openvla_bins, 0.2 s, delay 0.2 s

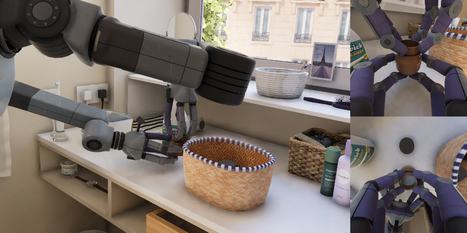R 14 57 1217, -4 97 24, 44 24 -87, 18, tips 23 -19 175, 22 19 176, -22 19 175, -22 -20 175. L 3 115 1230, 96 20 22, 16 25 -95, 58, tips 22 38 176, 22 -40 176, -22 -10 168, -22 9 169. Camera 1313, 4 -97 -24

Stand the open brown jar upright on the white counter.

128 128 128 128 128 128 6 128 127 128 128 129 128 128 129 128 128 127 128 118 127 126 128 128 128 154 128 134 128 128 123 128 128 112 131 128 144 131
